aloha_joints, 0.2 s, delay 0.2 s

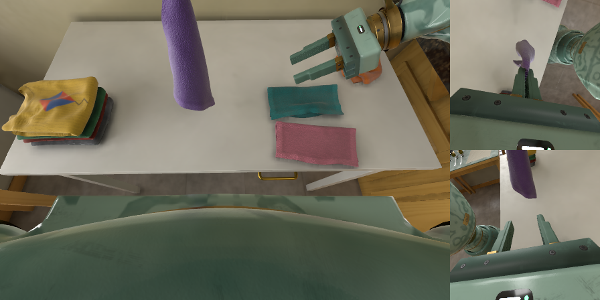R joints 85 68 -78 115 -67 63 -76, 441 -158 1019, -1 83 -56, 100 0 -1, 46. L joints 114 27 -67 96 164 -140 41, 447 91 1178, 0 -14 -99, -100 0 0, 4. Torso joints 283. Base. Head 0 69. Camera 144 0 1292, 36 0 -93, 0 -100 0
[1.991, 0.471, -1.170, 1.677, 2.860, -2.448, 0.718, 0.03, 1.484, 1.179, -1.353, 2.002, -1.175, 1.108, -1.321, 0.42, 0.283, 0.000, 0.000, 0.000, 0.002, 1.200]

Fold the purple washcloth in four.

[1.991, 0.471, -1.170, 1.677, 2.860, -2.448, 0.718, 0.05, 1.163, 1.148, -1.276, 1.915, -0.837, 0.955, -1.727, 0.42, 0.283, 0.000, 0.000, 0.000, 0.001, 1.200]
